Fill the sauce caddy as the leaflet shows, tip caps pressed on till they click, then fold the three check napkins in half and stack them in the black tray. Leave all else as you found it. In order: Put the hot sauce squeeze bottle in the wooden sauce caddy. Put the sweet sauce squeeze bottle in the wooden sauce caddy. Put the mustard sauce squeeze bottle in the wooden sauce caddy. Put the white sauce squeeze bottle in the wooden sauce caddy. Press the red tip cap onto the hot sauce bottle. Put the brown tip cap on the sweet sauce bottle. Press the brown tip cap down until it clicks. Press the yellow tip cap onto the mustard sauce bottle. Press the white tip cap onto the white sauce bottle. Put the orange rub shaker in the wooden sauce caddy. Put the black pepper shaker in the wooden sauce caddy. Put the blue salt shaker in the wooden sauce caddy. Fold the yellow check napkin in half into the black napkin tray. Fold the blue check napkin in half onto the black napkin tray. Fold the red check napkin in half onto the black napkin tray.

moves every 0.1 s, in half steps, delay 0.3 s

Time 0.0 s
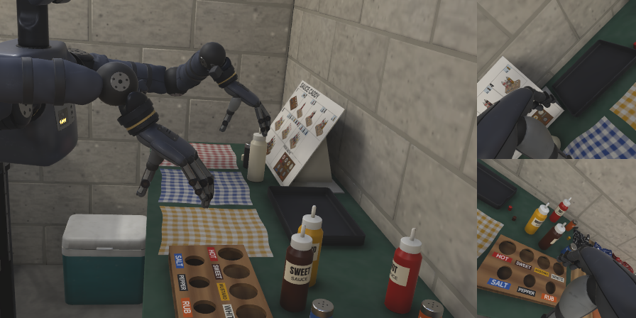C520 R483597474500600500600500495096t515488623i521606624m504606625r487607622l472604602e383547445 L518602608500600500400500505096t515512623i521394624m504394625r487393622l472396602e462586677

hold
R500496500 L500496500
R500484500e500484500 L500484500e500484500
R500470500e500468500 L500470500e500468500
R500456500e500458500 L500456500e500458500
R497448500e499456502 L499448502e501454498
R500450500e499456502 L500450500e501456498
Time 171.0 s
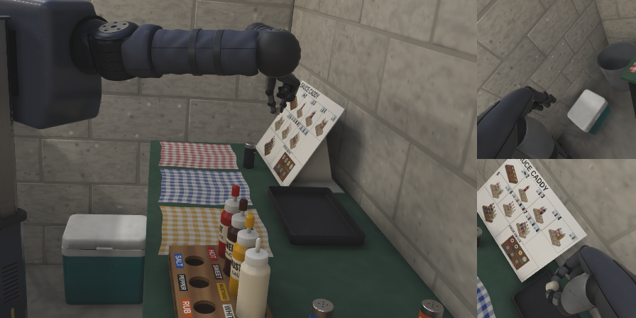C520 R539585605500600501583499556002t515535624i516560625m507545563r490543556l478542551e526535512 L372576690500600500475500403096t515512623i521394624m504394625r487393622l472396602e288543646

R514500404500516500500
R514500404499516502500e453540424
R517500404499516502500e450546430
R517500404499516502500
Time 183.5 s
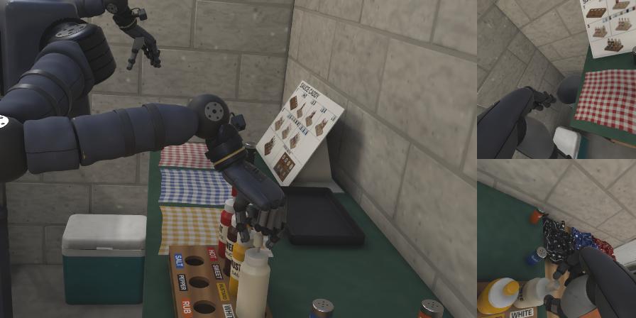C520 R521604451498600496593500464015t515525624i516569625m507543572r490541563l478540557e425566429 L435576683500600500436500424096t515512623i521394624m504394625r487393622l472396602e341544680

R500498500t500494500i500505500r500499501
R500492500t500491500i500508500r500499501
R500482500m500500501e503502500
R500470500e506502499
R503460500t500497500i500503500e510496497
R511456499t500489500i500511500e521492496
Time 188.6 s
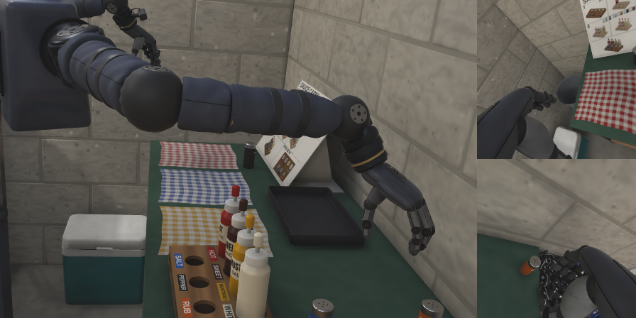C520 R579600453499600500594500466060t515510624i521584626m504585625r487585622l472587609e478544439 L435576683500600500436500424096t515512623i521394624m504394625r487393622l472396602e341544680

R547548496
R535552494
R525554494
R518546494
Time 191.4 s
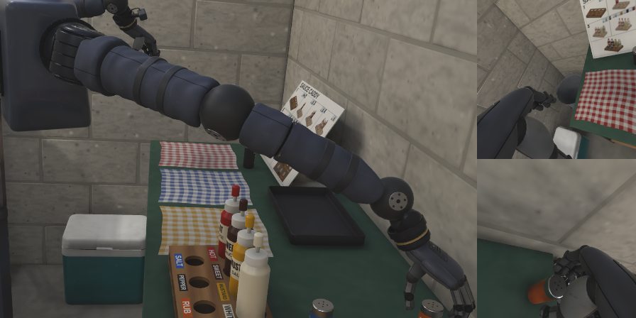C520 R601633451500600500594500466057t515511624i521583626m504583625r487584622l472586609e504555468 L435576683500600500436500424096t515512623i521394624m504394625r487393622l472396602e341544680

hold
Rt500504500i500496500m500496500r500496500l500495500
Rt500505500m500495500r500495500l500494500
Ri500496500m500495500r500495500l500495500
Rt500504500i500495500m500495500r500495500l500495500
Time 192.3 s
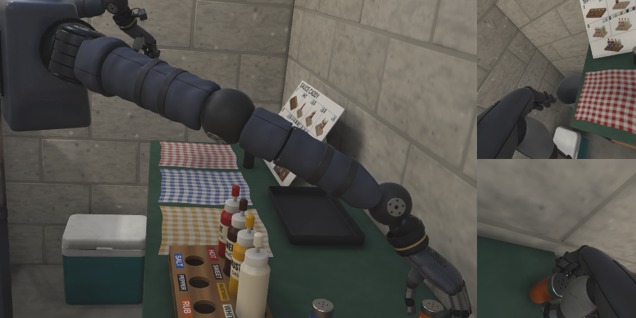C520 R601635451500600500594500466045t515516625i521577626m504576625r487577622l472578609e504557469 L435576683500600500436500424096t515512623i521394624m504394625r487393622l472396602e341544680

Rt500504500i500494500m500495500r500495500l500495500
Rt500501500i500499500m500495500r500495500l500495500
Ri500497500m500499500r500494500l500495500
Rt500509498i500494498m500499499r500494500
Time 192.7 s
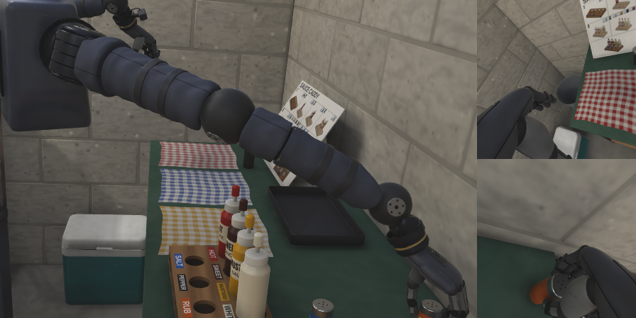C520 R601635451500600500594500466035t515520625i521570626m504570625r488571622l472570609e504557469 L435576683500600500436500424096t515512623i521394624m504394625r487393622l472396602e341544680

Rt501518496i500490497m500497498
Rt502522494i500488497m500495498
hold
Rt502520495i499487497m500494498
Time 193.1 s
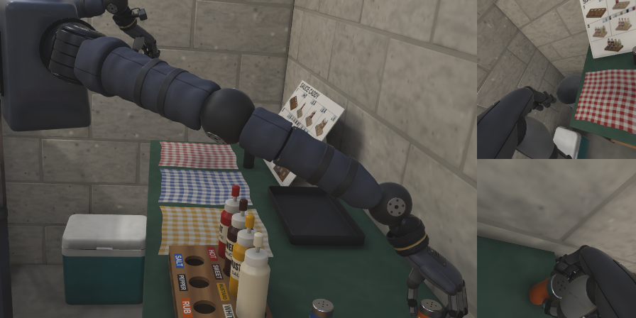C520 R601635451500600500594500466033t515521624i521568626m504569625r488564622l472565609e504557469 L435576683500600500436500424096t515512623i521394624m504394625r487393622l472396602e341544680

Rm500493498
Ri499486496
hold
hold
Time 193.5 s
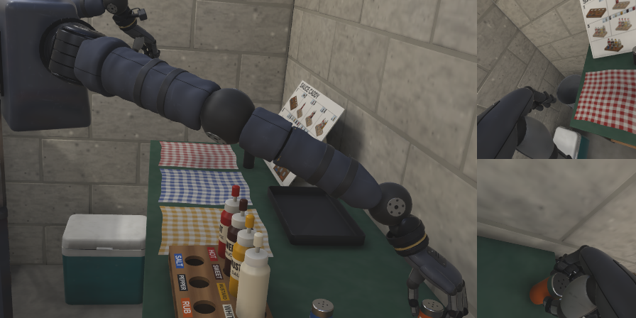C520 R601635451500600500594500466031t515523624i521569626m504569625r488562622l472565609e504557469 L435576683500600500436500424096t515512623i521394624m504394625r487393622l472396602e341544680

R497486500
R497472500
R494454498
R491442498
R484426498
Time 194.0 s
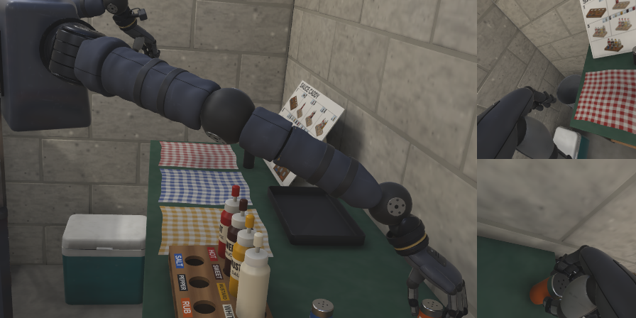C520 R601634451500600500594500466031t515523624i521569626m504569625r488562622l472565609e504556468 L435577683500600500436500424096t515512623i521394624m504394625r487393622l472396602e341544680

R477418497
R465420490502506501500
R453428486502512501500
R441436481500514500500
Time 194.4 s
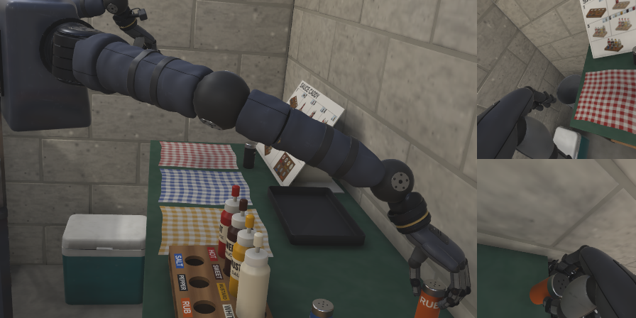C520 R599622451500600500594500466031t515523624i521569626m504569625r488562622l472565609e500548461 L435577683500600500436500424096t515512623i521394624m504394625r487393622l472396602e341544680

R433440478500516500500
R432442477502516501500
R432442477502516501500
R432442477499516502500
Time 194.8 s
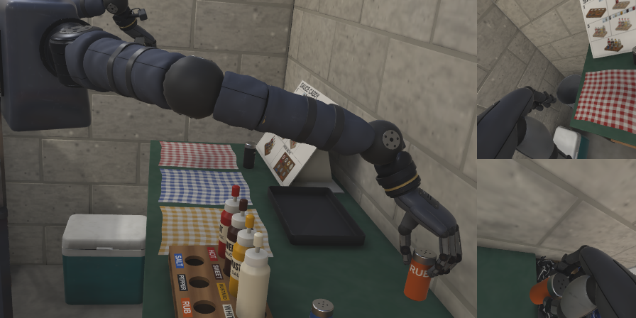C520 R590607448500600500591500459031t515523624i521569626m504569625r488562622l472565609e488542447 L435577683500600500436500424096t515512623i521394624m504394625r487393622l472396602e341544680

R432442477499516502500
R431444478502516501500e446534475
R426448480502516501500e451536479
R423460485500516503500t501519495e452536483
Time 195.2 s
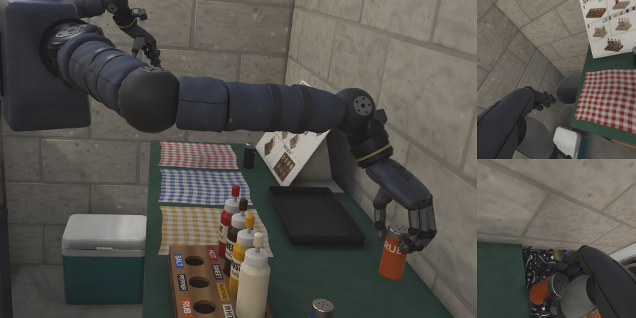C520 R575594443501600500586499448031t515523624i521569626m504569625r488562622l472565609e474546437 L435576683500600500436500424096t515512623i521394624m504394625r487393622l472396602e341544680

R419472490500518503500
R414484496500518503500
R409494499500520503500
R406498500500520503500e442532490
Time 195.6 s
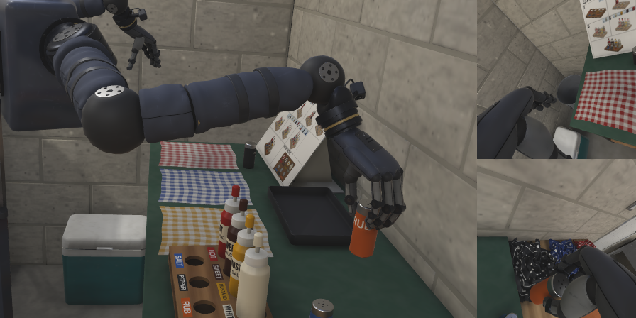C520 R559583439501600500578499438031t515523624i521569626m504569625r488562622l472565609e463554432 L435576683500600500436500424096t515512623i521394624m504394625r487393622l472396602e341544680

R406498500500520503500
R408498501500520503500e439508490
R406500503500520503500e429484487
R406500503500520503500e422470486
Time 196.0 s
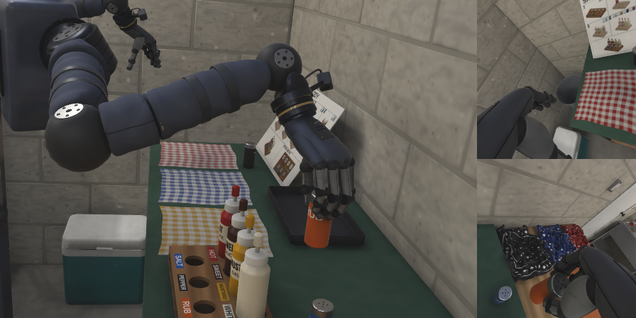C520 R540581438501600500568499427031t515523624i521569626m504569625r488562622l472565609e451560429 L435576683500600500436500424096t515512623i521394624m504394625r487393622l472396602e341544680

R408500507502518504500e426458490
R418506517502518504500e431454491
R428516530500516503500e442452495
R443528547500512503500e466450498
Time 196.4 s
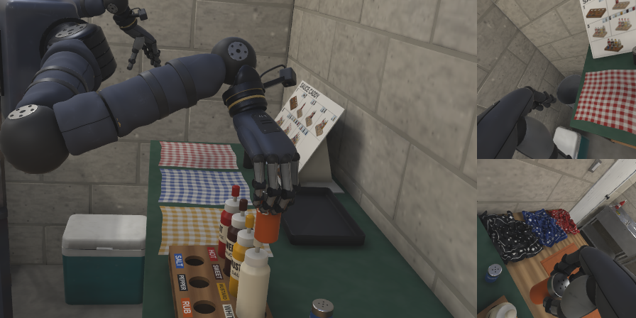C520 R520581438501600500556499417031t515523624i521569626m504569625r488562622l472565609e436559427 L435576683500600500436500424096t515512623i521394624m504394625r487393622l472396602e341544680

R455538557502510501500e481446498
R469552552502508501500e497444498
R479566539e513464500
R489578524
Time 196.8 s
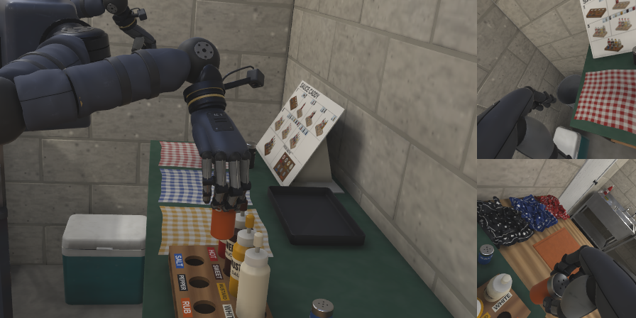C520 R505584444501600500546499411031t515523624i521569626m504569625r488562622l472565609e424550426 L435576683500600500436500424096t515512623i521394624m504394625r487393622l472396602e341544680

R499584512
R503586502
R506582502500502500500e535504497
R504570501e534508499
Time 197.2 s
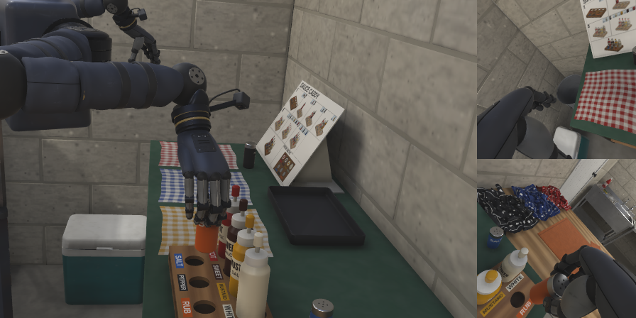C520 R500597453500600500543500410031t515523624i521569626m504569625r488562622l472565609e425542426 L435576683500600500436500424096t515512623i521394624m504394625r487393622l472396602e341544680

R504554501500500500500e530506501
R502538501e520504500
R500524500t500519496m501493498
R500510500
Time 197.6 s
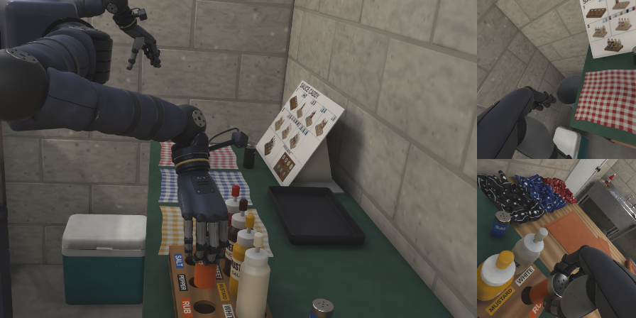C520 R500615454500600500542500409031t515523624i521569626m504569625r488562622l472565609e432542425 L435576683500600500436500424096t515512623i521394624m504394625r487393622l472396602e341544680

R500502500
hold
hold
R501504498
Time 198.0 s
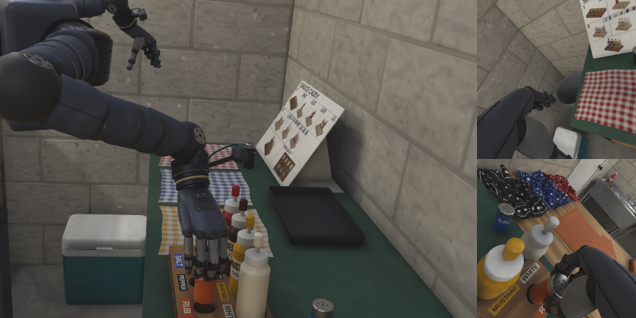C520 R501621454500600500542500409031t514523624i521568626m504569625r488562622l472565609e435542426 L435576683500600500436500424096t515512623i521394624m504394625r487393622l472396602e341544680

R502510497
R504512498
R502514501
R499512502t502520495
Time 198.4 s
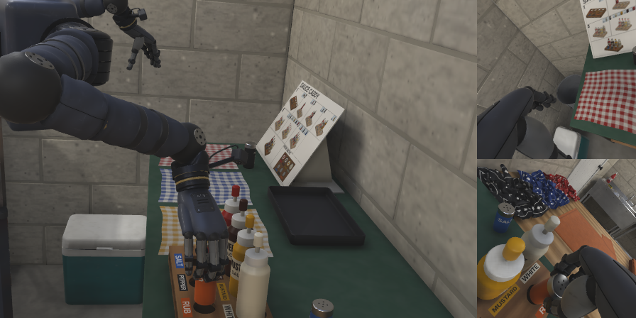C520 R501622454500600500542500409031t514523624i521568626m505569625r488562622l472565609e436542425 L435576683500600500436500424096t515512623i521394624m504394625r487393622l472396602e341544680

R500510500
R500508500
R500508500
hold
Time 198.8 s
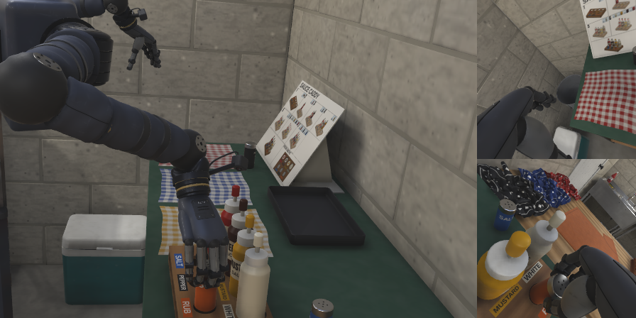C520 R501625454500600500542500409031t514523624i521568626m505569625r488562622l472565609e438542426 L435576683500600500436500424096t515512623i521394624m504394625r487393622l472396602e341544680

hold
hold
R500508500
R498516499t503520495
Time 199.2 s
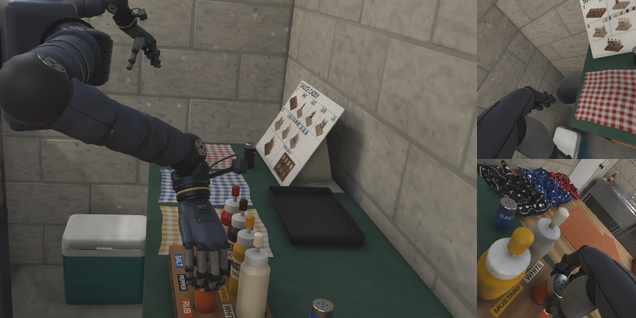C520 R501626453500600500542500409031t514523624i521568626m505569625r488562622l472565609e439542426 L435576683500600500436500424096t515512623i521394624m504394625r487393622l472396602e341544680

R500520500e510506500
R500518500e507510501
R500514500e507506501
R499510502
R499508502
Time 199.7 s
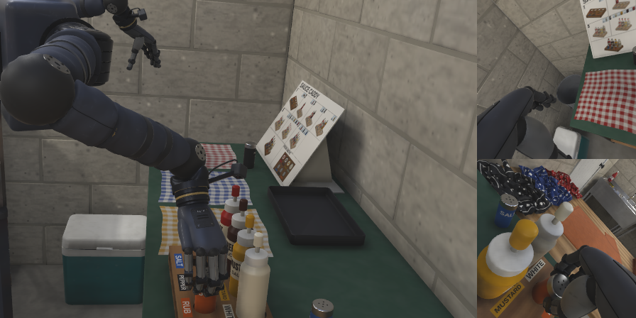C520 R501629453500600500542500409031t515522624i521568626m505569625r488562622l472565609e440543426 L435577683500600500436500424096t515512623i521394624m504394625r487393622l472396602e341544680

R500506500
hold
hold
R500502500t501515497i499490498m500495499
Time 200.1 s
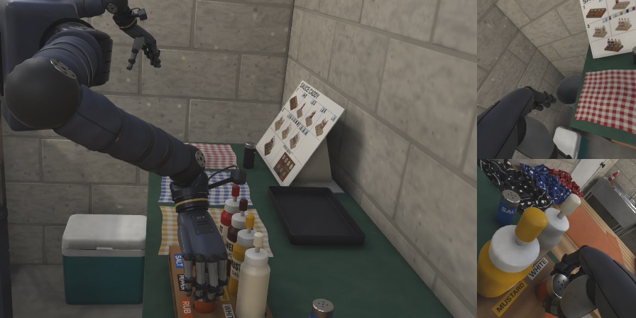C520 R501632454500600500542500409031t515522624i521568626m505569625r488562622l472565609e442544426 L435576683500600500436500424096t515512623i521394624m504394625r487393622l472396602e341544680

Rt500505499i500497499m500498499
Rt500499500i500501500m500501500r500501500l500501500
Rt500498500i500502500m500502500r500503500l500503500
Rt500497500i500503500m500503500r500504500l500504500
Rt500496500i500504500m500504500r500505500l500505500
Rt500493500i500509500m500508500r500514500l500513500
Rt500495500i500507500m500507500r500511500l501511500
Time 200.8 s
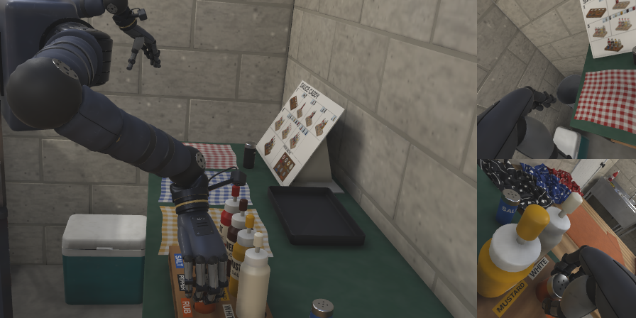C520 R501632454500600500542500409035t515520625i521571626m504570625r488564622l472567609e442544426 L435577683500600500436500424096t515512623i521394624m504394625r487393622l472396602e341544680

Rr500509500l501509500
Rr500504500
Rl500502500
hold
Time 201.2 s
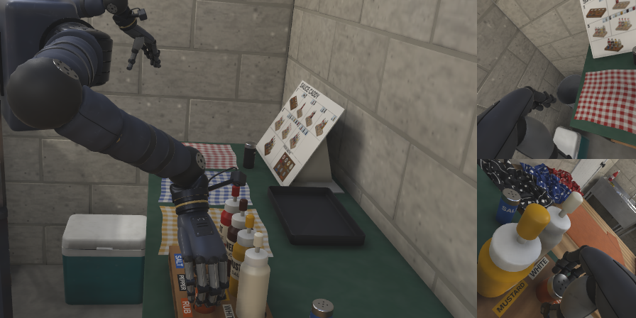C520 R501632454500600500542500409049t515514625i521579626m504578625r487577622l472579609e442544426 L435576683500600500436500424096t515512623i521394624m504394625r487393622l472396602e341544680

R498498499t500501500
R498486499
R497474500
R496458499
R497444498t500497500i500503500m500503500r500503500l500503500e463494499
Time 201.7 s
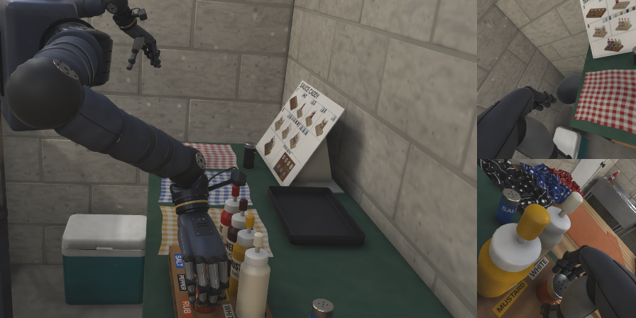C520 R501632453500600500542500409050t515514625i521579626m504579625r487580622l473582609e442544426 L435576683500600500436500424096t515512623i521394624m504394625r487393622l472396602e341544680

R501430496e456496498
R502418494500498500500e454496500 Le500500500
R507414491500496500500e460494502
R511414489500494500500e468496502 Le500498500
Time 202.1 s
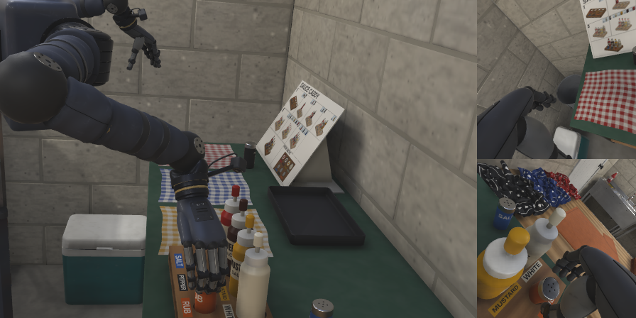C520 R501624453500600500542500409051t515514625i521580626m504580625r487581622l472583609e436542426 L435576683500600500436500424096t515512623i521394624m504394625r487393622l472396602e341544680

R514418488500494500500e478498503
R514422488500494500500e483500502
R513434490e490498500
R509448492500496500500e494502501
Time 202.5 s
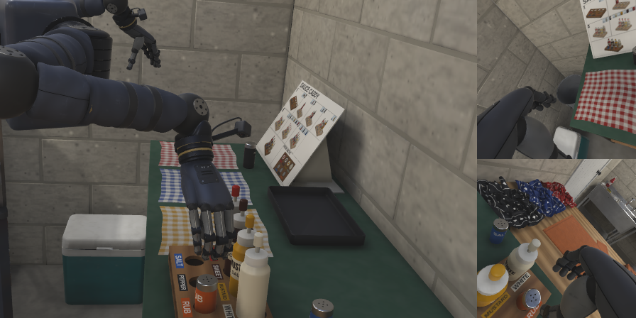C520 R502605451500600500545500411055t515512625i521582626m504582625r487583622l472585609e428541426 L435576683500600500436500424096t515512623i521394624m504394625r487393622l472396602e341543680

R507462495
R505474497
R504488498
hold
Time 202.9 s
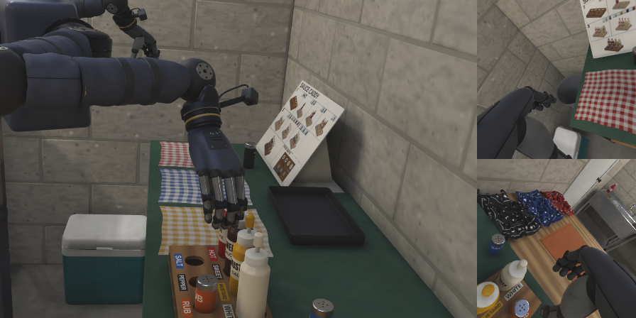C520 R505591449500600500548500412055t515512625i521582626m504582625r487583622l472585609e425541426 L435577683500600500436500424096t515512623i521394624m504394625r487393622l472396602e341545680

hold
hold
B500500501
B500500511
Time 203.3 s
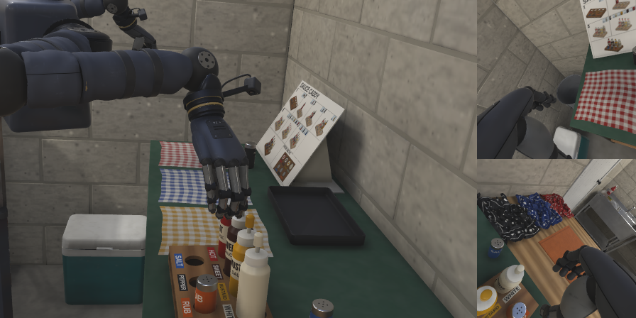C520 R505588449500600500548500412055t515512625i521582626m504582625r487583622l472585609e425541426 L435576683500600500436500424096t515512623i521394624m504394625r487393622l472396602e341545680

B500500528
R500500503 L499500502 B500500546
R499498504500498500500 L496500502 B500500556
R500498503 B500500555
L497500500 B500500545
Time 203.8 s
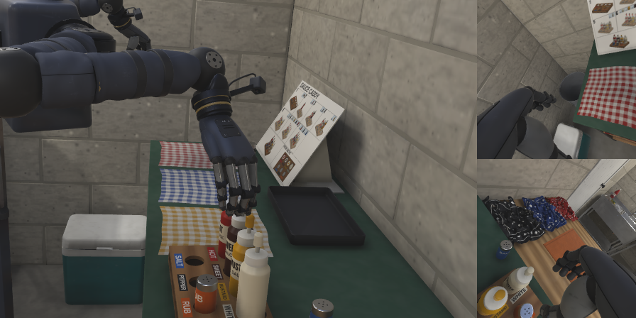C520 R511588455500600500553500415055t515512625i521582626m504582625r487583622l472585609e430541427 L428576685500600500440500420096t515512623i521394624m504394625r487393622l472396602e336545678

B500500527
R500502497 L504500498
R498502496500502500500
R500500497
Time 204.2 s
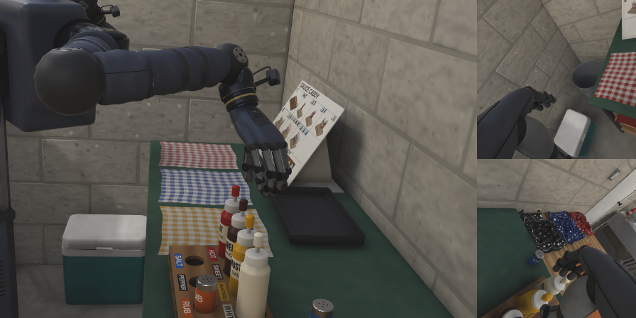C520 R523587475500600500566500424055t515512625i521582626m504582625r487583622l472585609e448541435 L406577690501600500452500412096t515512623i521394624m504394625r487393622l472396602e316544668

hold
hold
hold
hold
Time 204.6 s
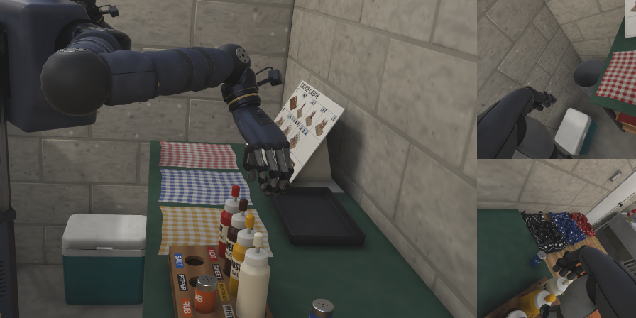C520 R523588475500600500565500424055t515512625i521582626m504582625r487583622l472585609e450541436 L406577689500600500453500412096t515512623i521394624m504394625r487393622l472396602e315545667

R505500509500496500500t500498500i500502500m500502500r500502500l500502500
R512500520500490500500
R520502533500484500500t500498500m500502500
R525502545500480500500
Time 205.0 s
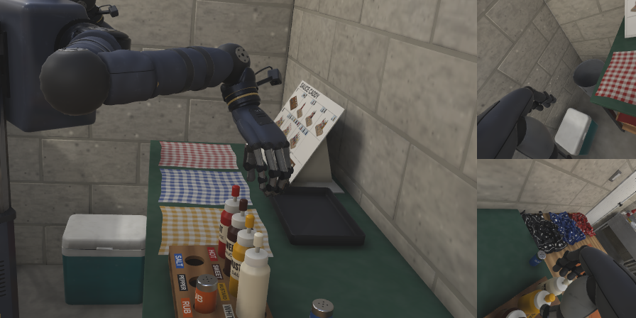C520 R523588475500600500565500424055t515512625i521582626m504582625r487583622l472585609e450541436 L406577690500600500453500412096t515512623i521394624m504394625r487393622l472396602e315545667

R534502557500476500500e554508509
R539502567500470500500
R543502572500466500500
R543502575500466500500
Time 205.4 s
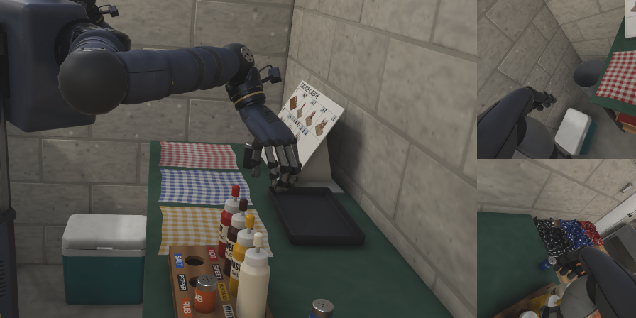C520 R528588483500600500574500433059t515510625i521584626m504584625r487584622l472587609e456540437 L406577690500600500453500412096t515512623i521394624m504394625r487393622l472396602e315545667

R543500577501466498500e563508524
R543502577501464498500
R545502576500464500500
R543502577500466500500
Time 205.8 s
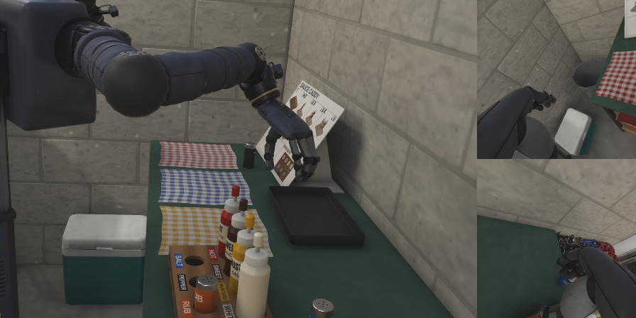C520 R537588499499600500588500453059t515509625i521584626m504584625r487584622l472587609e470541441 L406577689500600500453500412096t515512623i521394624m504394625r487393622l472396602e314544667

R535504581501468498500
R523506587501470498500
R508510593501472498500
R498512600500474500500
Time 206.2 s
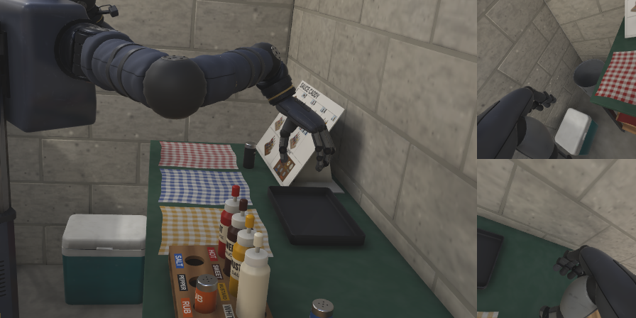C520 R546589515499600500597501478059t515509625i521584626m504584625r487584622l472587609e483542448 L406576690500600500453500412096t515512623i521394624m504394625r487393622l472396602e315545667

R489512604500476500500
R488514605501476498500
R488516605501476498500
R487516604500476500500e554510571
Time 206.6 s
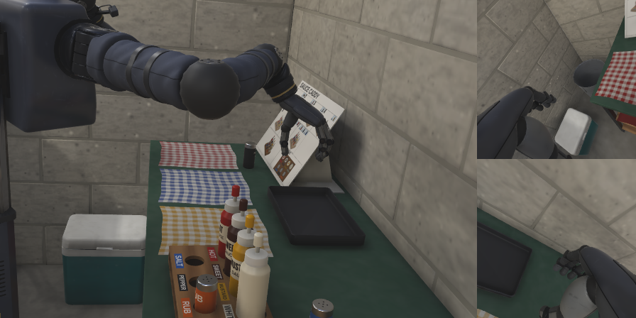C520 R548591536500600500600500498060t515509625i521584626m504584625r487584622l472587609e496544457 L406577689500600500453500412096t515512623i521394624m504394625r487393622l472396602e315545667

R488514603500476500500e549508574
R489512604500476500500e545506579
R488514605500478500500
R488514605501476498500
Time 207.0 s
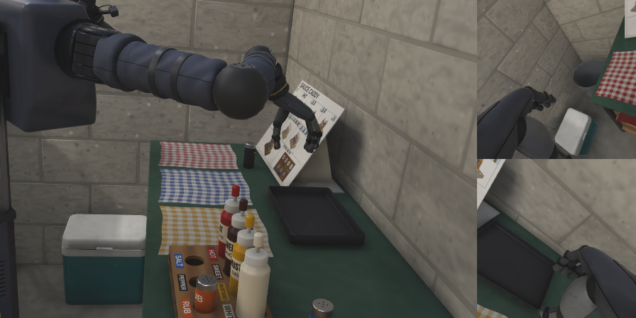C520 R545594559500600500599500516060t515509625i521584626m504584625r487584622l472587609e508547472 L406576690500600500453500412096t515512623i521394624m504394625r487393622l472396602e315545667

R487516604503476500500
R488516603502476501500
R488514603500476500500
R487514604501476498500
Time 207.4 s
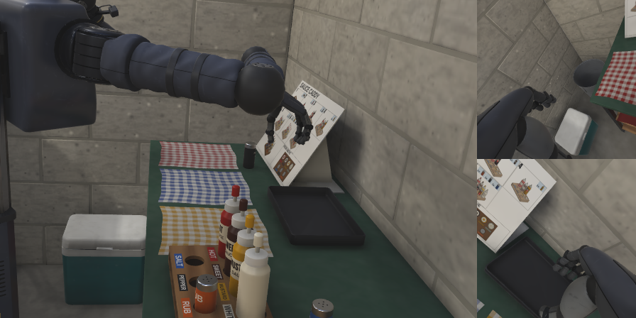C520 R543598581500600500594500534060t515509625i521584626m504584625r487584622l472587609e517549489 L406577690500600500453500412096t515512623i521394624m504394625r487393622l472396602e315545667

R484516604501480498500
R481518602500482500500
R479518601500484500500
R475520600501486498500
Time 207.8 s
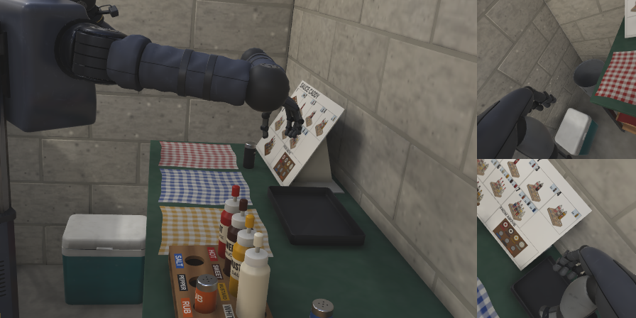C520 R540601604500600500587500549060t515509625i521584626m504584625r487584622l472587609e522552508 L406577690500600500453500412096t515512623i521394624m504394625r487393622l472396602e315545667

R474522601503486500500
R475522600503486500500
R473520599501488498500
R472520600501488498500
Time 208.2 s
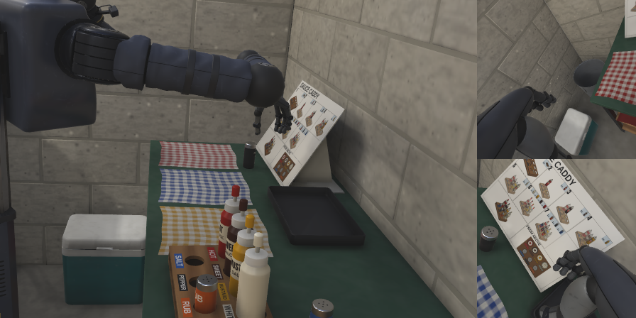C520 R535605626500600499581500559060t515509625i521584626m504584625r487584622l472587609e521554528 L406577690500600500453500412096t515512623i521394624m504394625r487393622l472396602e315545667

R474522601500486500500
R474522597500486500500
R479524588501488498500
R487528574501492498500
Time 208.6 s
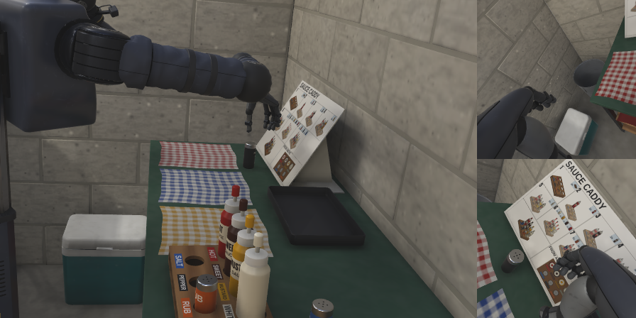C520 R529610648500600500574500567060t515509625i521584626m504584625r487584622l472587609e516557547 L406577690500600500453500412096t515512623i521394624m504394625r487393622l472396602e315545667

R499536550503496500500
R509540530503498500500
R513536516
R509524507
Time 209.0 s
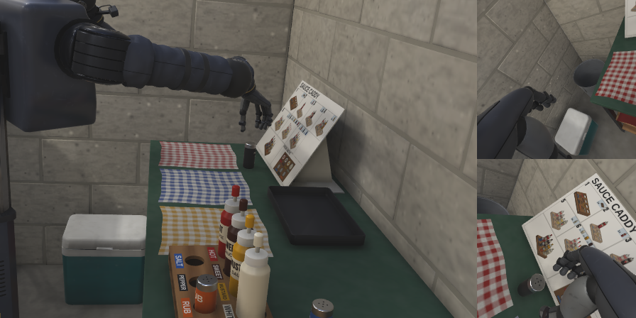C520 R525616666500600499569501573060t515509625i521584626m504584625r487584622l472587609e506559565 L406577690500600500453500412096t515512623i521394624m504394625r487393622l472396602e315545667

R505512504
hold
hold
hold
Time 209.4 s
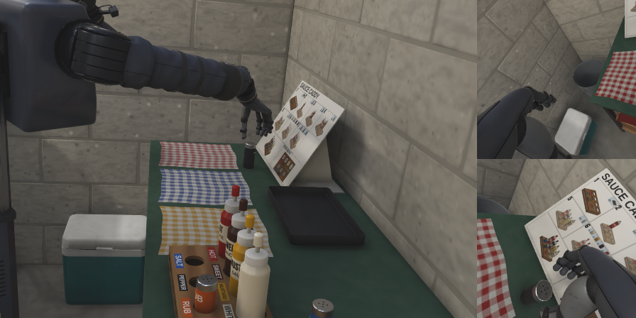C520 R527622669500600500568500573060t515509625i521584626m504584625r487584622l472587609e501562571 L406577690500600500453500412096t515512623i521394624m504394625r487393622l472396602e315545667

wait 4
R502500501
hold
hold
hold
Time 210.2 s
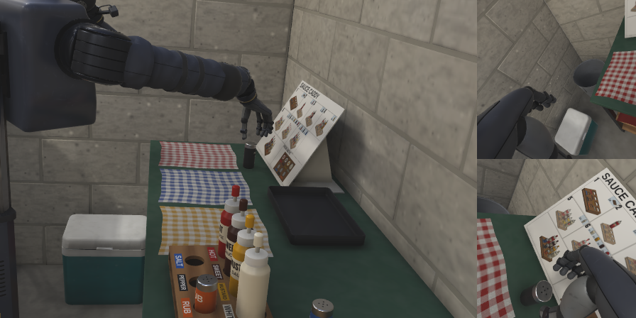C520 R527622669500600500568500573060t515509625i521584626m504584625r487584622l472587609e500563571 L406577690500600500453500412096t515512623i521394624m504394625r487393622l472396602e315545667

R497508500t500501500i500499500m500499500r500499500l500499500
R494518501
R494530501
R494536501
R497538500
